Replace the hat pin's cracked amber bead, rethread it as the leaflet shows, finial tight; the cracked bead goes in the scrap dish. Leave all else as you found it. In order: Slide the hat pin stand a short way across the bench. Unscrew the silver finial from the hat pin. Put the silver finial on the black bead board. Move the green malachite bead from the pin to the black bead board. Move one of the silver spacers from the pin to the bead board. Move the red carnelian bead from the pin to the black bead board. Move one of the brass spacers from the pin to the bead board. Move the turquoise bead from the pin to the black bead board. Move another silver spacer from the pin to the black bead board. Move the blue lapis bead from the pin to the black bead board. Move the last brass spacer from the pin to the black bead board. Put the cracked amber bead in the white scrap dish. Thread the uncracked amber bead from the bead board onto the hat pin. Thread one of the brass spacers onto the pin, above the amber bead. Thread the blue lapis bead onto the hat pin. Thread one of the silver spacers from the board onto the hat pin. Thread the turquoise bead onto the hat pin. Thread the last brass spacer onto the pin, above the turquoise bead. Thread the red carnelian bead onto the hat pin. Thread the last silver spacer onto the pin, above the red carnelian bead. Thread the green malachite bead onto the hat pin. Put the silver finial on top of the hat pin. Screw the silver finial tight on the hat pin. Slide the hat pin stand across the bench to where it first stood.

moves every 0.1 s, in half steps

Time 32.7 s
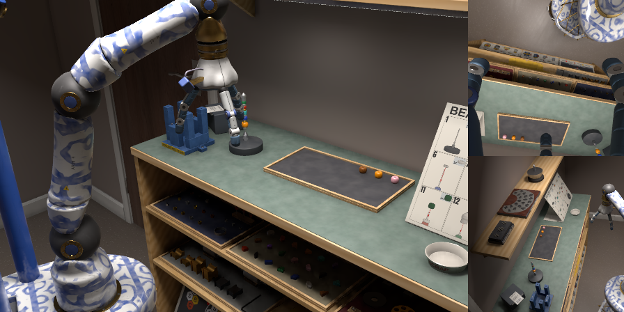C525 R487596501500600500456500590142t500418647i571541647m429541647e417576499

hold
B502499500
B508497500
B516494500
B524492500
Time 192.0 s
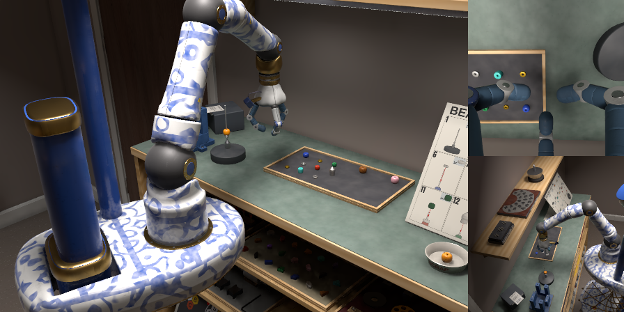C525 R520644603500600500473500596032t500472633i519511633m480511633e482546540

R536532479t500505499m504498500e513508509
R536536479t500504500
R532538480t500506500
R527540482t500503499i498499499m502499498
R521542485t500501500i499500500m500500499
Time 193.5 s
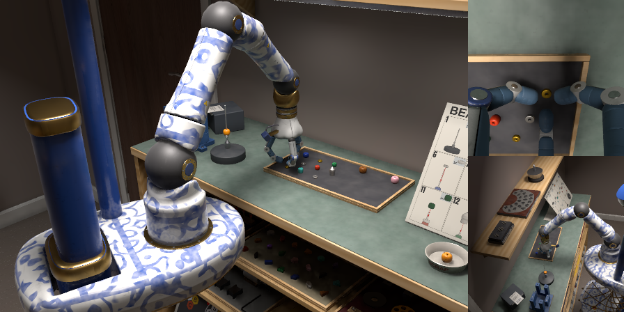C525 R530666597500600500473500596022t500481632i517510632m484510633e491553546

R498530500
R500518500
hold
R500500500m499500500
hold
Rt500503500i498499500m502498500
Rt500505500i496498500m504498500
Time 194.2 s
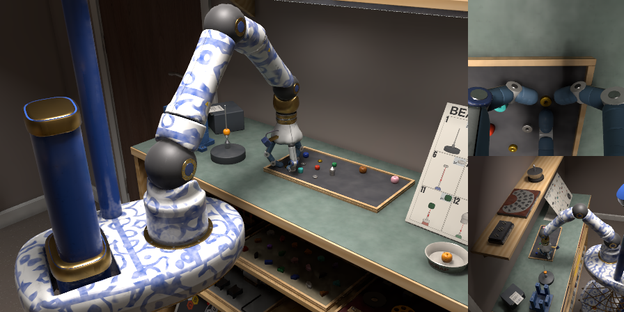C525 R530670597500600500473500596022t500482632i517510632m484509632e492554548

hold
Rt500504500i496498500m504498500
Rt500504500i496498500m504497500
Rt500504500i496498500m504497500
Rt500504500i496498500m504497500
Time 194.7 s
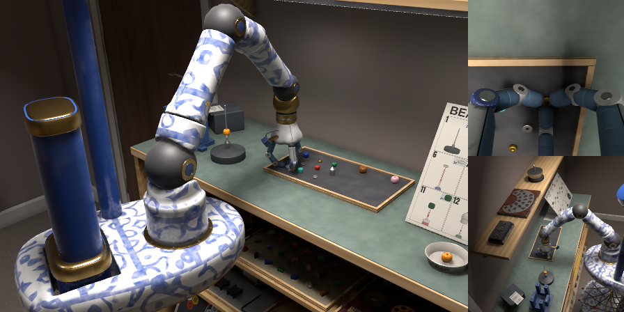C525 R530670597500600500473500596009t500488633i511507632m489506633e492554548

Rt500500499i499499499m501499499
Rt500502498i496498497m504498497
Rm504498496
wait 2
R500480500
R498458500
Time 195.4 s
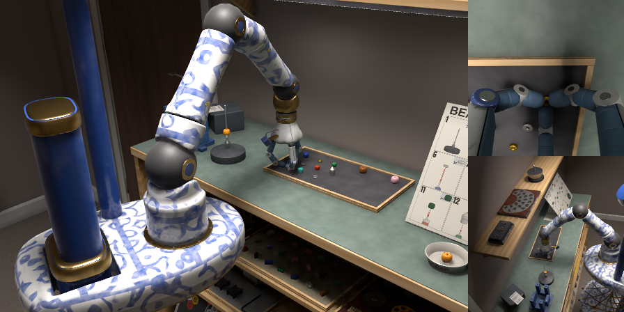C525 R530668597500600500473500596008t500489632i511506632m489506632e492554547

R492432505i496497497m505498497
R483416513t500503498i495497496m506497496
R464416523
R448422532
R437430540
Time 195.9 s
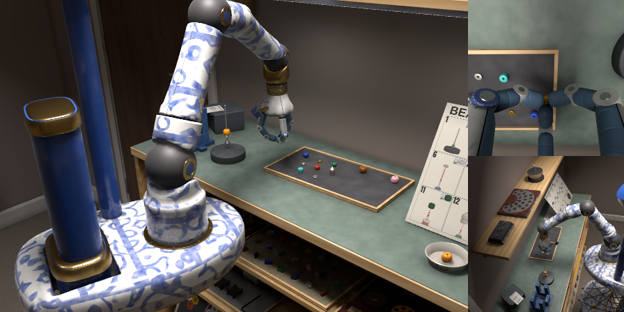C525 R523647602501600500473500596008t500488632i511506632m490505632e483547541

R433434541
R433436541t500504497
R433436543
R433440543
R431446543
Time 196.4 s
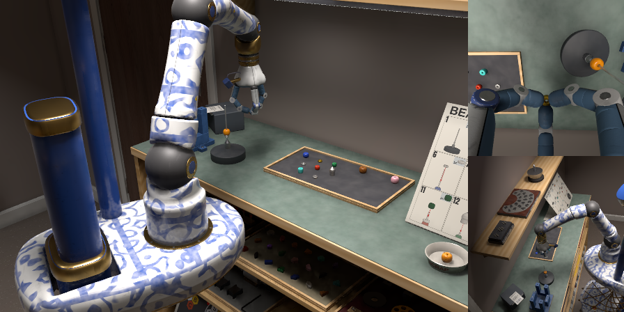C525 R504629613501600500473500596008t500488632i511506632m490506632e475544540

R424462547
R424480547
R441494538
R460502525
R479502513
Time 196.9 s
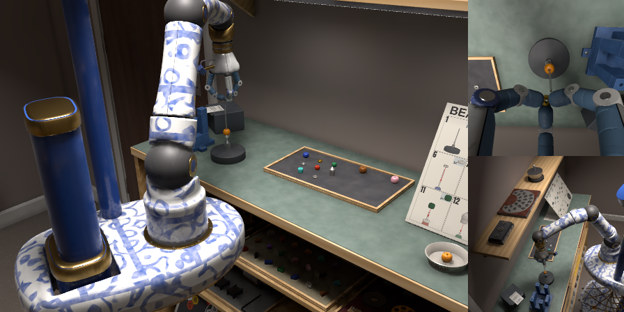C525 R486624624500600500473500596008t500488632i511506632m490506632e471546546

hold
hold
hold
hold
hold
R502504498
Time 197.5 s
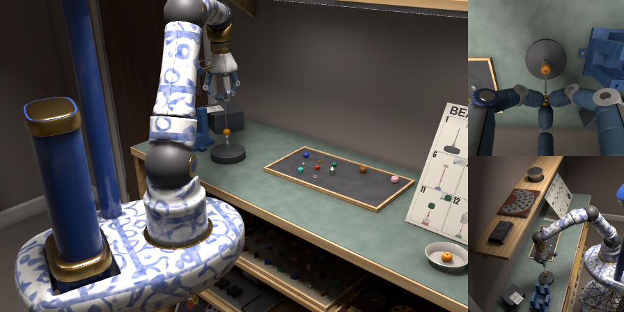C525 R485624625500600500473500596008t500488632i511506632m490506632e471546546

R502510498
R502512500
R500510500
R500510498
R500510498e494502504
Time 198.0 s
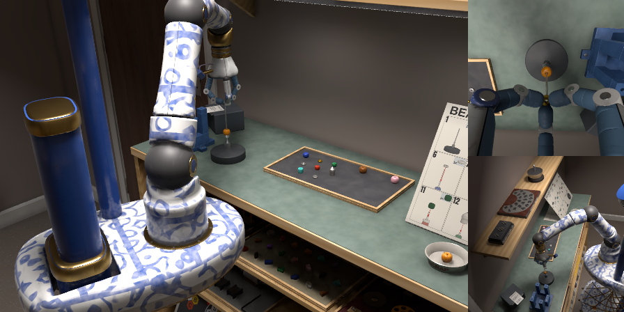C525 R486627624500600500473500596008t500488632i511506632m490506632e471547546

R500510500
R498508500
R500504500
hold
hold
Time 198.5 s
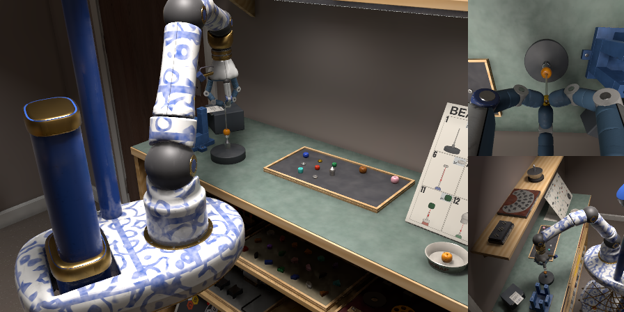C525 R486629625500600500473500596008t500488632i511506632m490506632e470547547

R500514498
R500528498
R500540500
R500550498
R500554498
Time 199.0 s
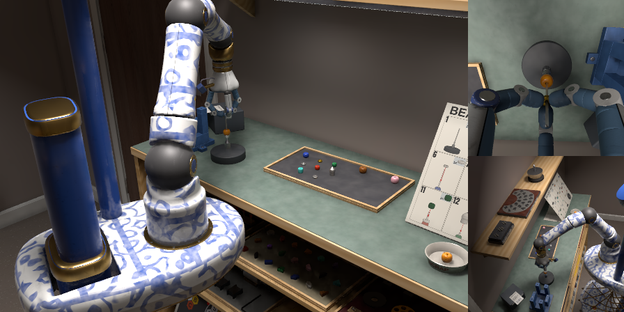C525 R486639624500600500473500596008t500489632i511506632m490506632e471548549

R498550498
R498542498
R500530498
R500514498
hold
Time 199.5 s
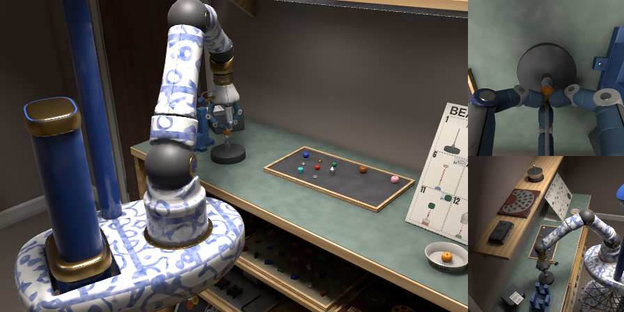C525 R486647624500600500473500596008t500489632i511507632m489506632e472550552

hold
R500502500t500502498i496497497m505498497
Rt500501499i499499499m502499499
Rt500499500i501500500m499500500
Rt500499500i501501500m499501500
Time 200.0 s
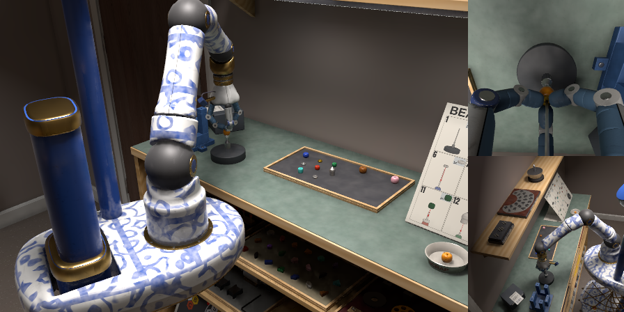C525 R486648624500600500473500596009t500488632i511506632m489506632e472551552

Rt500498500i502502500m498501500
R500494500t500496500i503502500m497502500
R500478500t500491500i507504500m493504500
R500460500
R500440500t500495501
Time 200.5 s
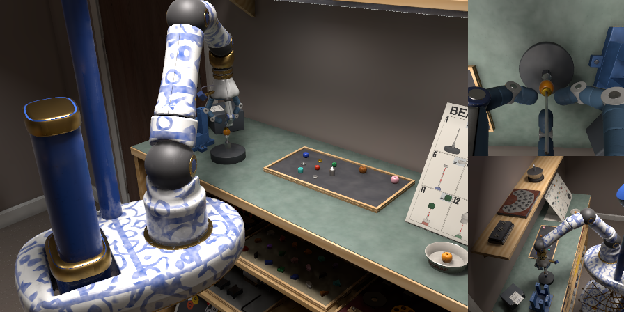C525 R486641625500600500473500596025t500479632i517511632m483510632e471549550

R500426500i502501501
R500430500
R506440498m499501500
R530462494
R557484490
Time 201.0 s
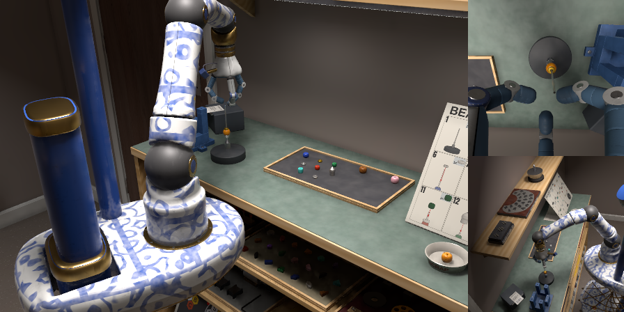C525 R490626624500600500473500596027t500479633i519511633m481511632e471547546

R577506488
R585524484
R587536484
R585544484
R581546484
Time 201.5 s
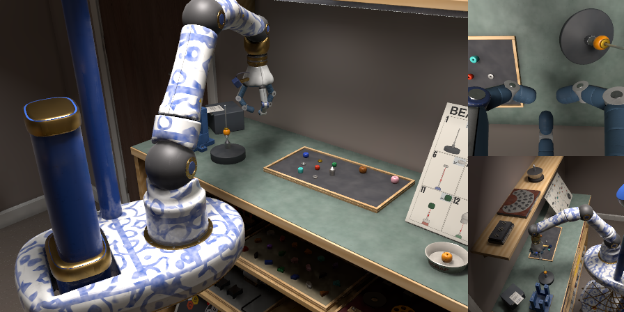C525 R514634620500600500473500596028t500479633i519511633m481511632e480550548

R581546484
R583548484
R583548484e537528519
R583548484
R579548486
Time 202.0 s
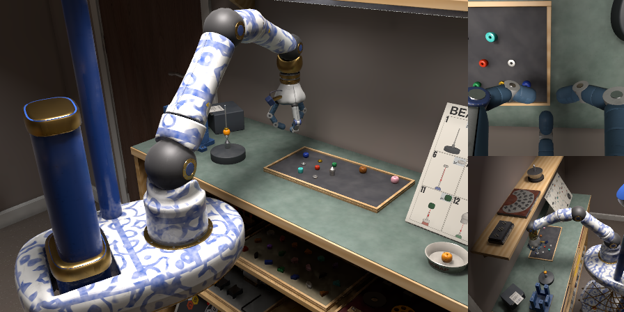C525 R537648615500600500473500596028t500479633i519511633m481511632e492557552

R567558487
R553564490
R529554494
R512540497
R502520500
